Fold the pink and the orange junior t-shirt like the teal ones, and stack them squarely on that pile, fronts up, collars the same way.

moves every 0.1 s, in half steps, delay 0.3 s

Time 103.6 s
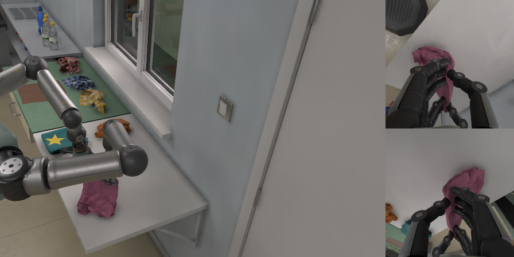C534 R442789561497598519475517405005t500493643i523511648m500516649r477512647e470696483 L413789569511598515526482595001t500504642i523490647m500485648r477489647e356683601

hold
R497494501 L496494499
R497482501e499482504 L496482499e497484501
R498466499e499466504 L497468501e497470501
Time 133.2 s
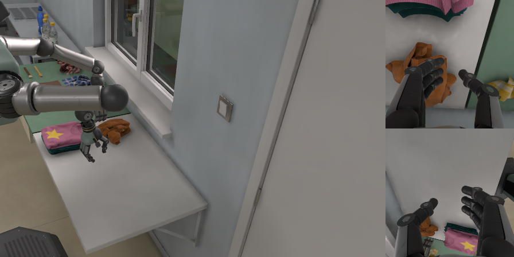C534 R421775586518598511421521442047t500466645i523532647m500531647r477532647e447667529 L398806708500600500449500586030t500527645i523481648m500480648r477480648e332702698

hold
hold
L499498497
L502504494
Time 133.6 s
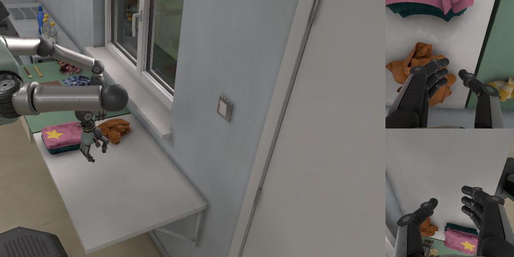C534 R421775586518598511421521442047t500466645i523532647m500531647r477532647e447667529 L398806708500600500449500586020t500527645i523490647m500489647r477490647e332702698

L505510491
L509516486
L514522484
L512534485
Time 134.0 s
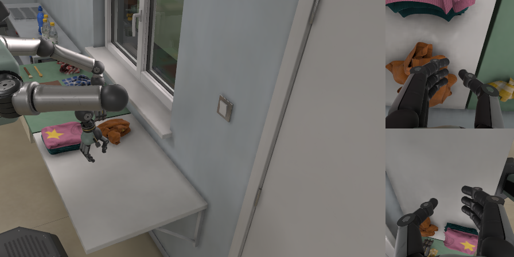C534 R421775586518598511421521442047t500466645i523532647m500531647r477532647e447667529 L398807707500600500449500586020t500527645i523490647m500490647r477490647e333702697

L509542488
L507540494498498499500
R498498499 L501536496496500499500
L499526497497500497500
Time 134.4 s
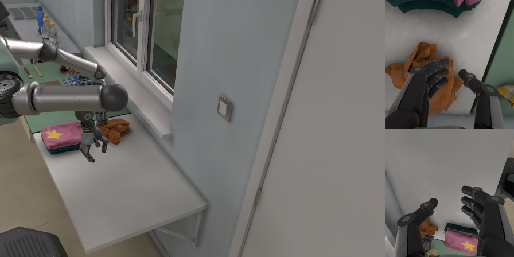C534 R421775586518598511421521442047t500466645i523532647m500531647r477532647e447667529 L401814705500600500449500586020t500527645i523490647m500490647r477490647e337705694

L496518499497500497500
L498504499
hold
hold
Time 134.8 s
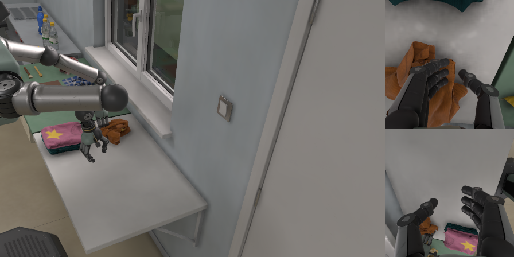C534 R421775586518598511421521442047t500466645i523532647m500531647r477532647e447667529 L402820704501600498448503586019t500527645i523490647m500491646r477491646e340710690

L496500499
L496500499
hold
L496502499
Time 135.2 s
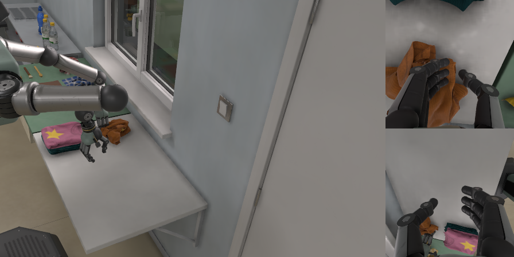C534 R421775586518598511421521442047t500466645i523532647m500531647r477532647e447667529 L403820704502600497449504586018t500527645i523490647m500492646r477492646e340710689

hold
hold
hold
hold
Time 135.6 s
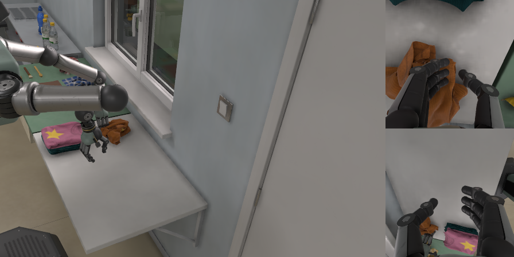C534 R421775586518598511421521442047t500466645i523532647m500531647r477532647e447667529 L402820704502600497449504586018t500527645i523490647m500491646r477492646e339710690

Lt500486500m500504498
Lt500480496
Lt500480495
Lt500480493
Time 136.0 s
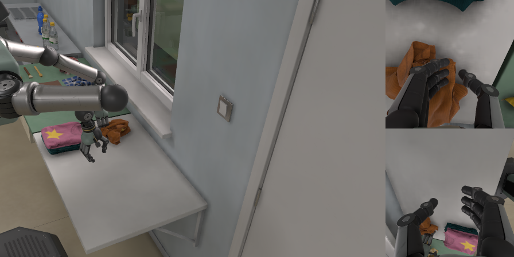C534 R421775586518598511421521442047t500466645i523532647m500531647r477532647e447667529 L402820704502600497449504586018t500527645i523490647m500492646r477492646e339710690

Lt500483494
hold
hold
hold
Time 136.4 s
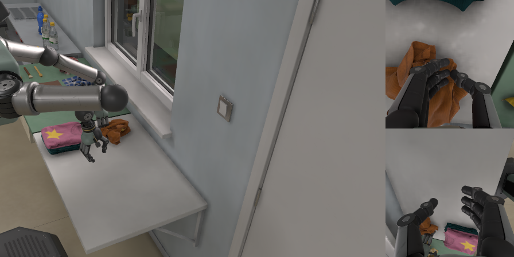C534 R421775586518598511421521442047t500466645i523532647m500531647r477532647e447667529 L402820704502600497449504586000t500508641i523490647m500493645r477492646e339710690

hold
hold
Lt500518505m500501500
hold
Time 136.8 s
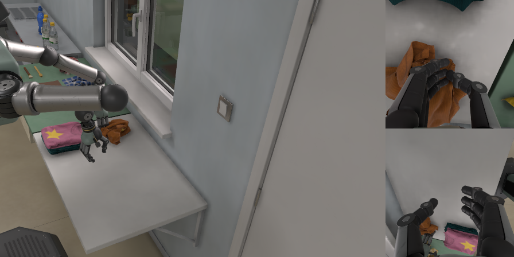C534 R421775586518598511421521442047t500466645i523532647m500531647r477532647e447667529 L402820704502600497448504586000t500501640i523490647m500490646r477492646e339710690

Lt500518504
Lt500518503
Lt500518501
Lt500517501
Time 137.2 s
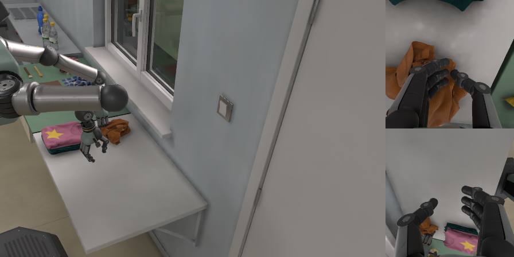C534 R421775586518598511421521442047t500466645i523532647m500531647r477532647e447667529 L402820704502600497448504586005t500513643i523490647m500491646r477492646e339710690

Lt500512500
hold
hold
hold
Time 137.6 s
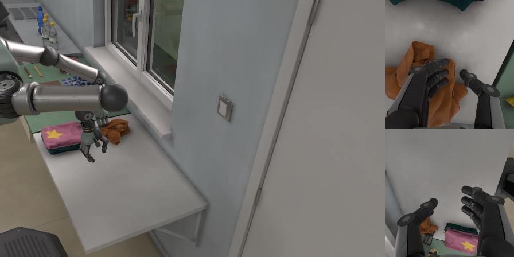C534 R421775586518598511421521442047t500466645i523532647m500531647r477532647e447667529 L402820704502600497448504586022t500531645i523490647m500491646r477492646e339710690

hold
hold
L496502499500500500500
L496502499499500497500
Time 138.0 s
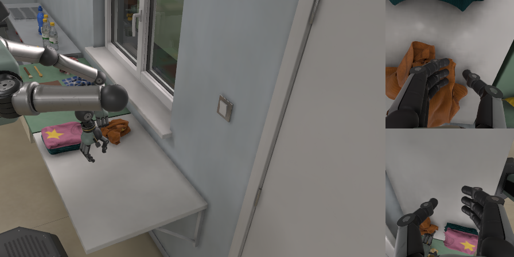C534 R421775586518598511421521442047t500466645i523532647m500531647r477532647e447667529 L402820704502600497448504586027t500536645i523490647m500491646r477492646e339710690

L496502499496500494500
L496504499495500492500
L497504497495500492500
L497502497495500492500
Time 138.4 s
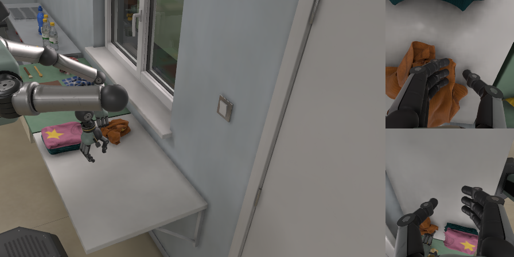C534 R421775586518598511421521442047t500466645i523532647m500531647r477532647e447667529 L402821704504600496449505586027t500536645i523490647m500491646r477492646e338710690

L497502497494500493500
L499504497495500496500
hold
L500504496t500501500
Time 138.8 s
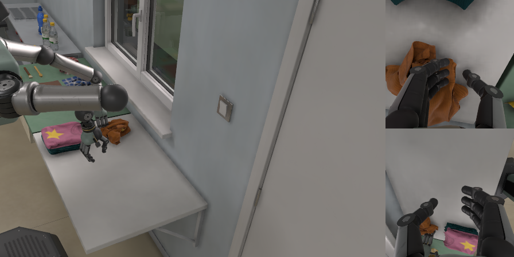C534 R421775586518598511421521442047t500466645i523532647m500531647r477532647e447667529 L402821704510599492449512585026t500536645i523490647m500492646r477492646e334711693

hold
hold
L499502497
hold
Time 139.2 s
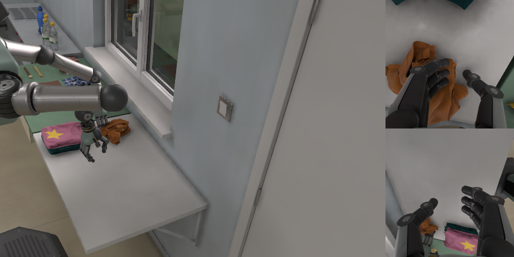C534 R421775586518598511421521442047t500466645i523532647m500531647r477532647e447667529 L402821704511599491449513585027t500536645i523490647m500492646r477492646e333711693

Lt500500501
hold
hold
Lt500484500
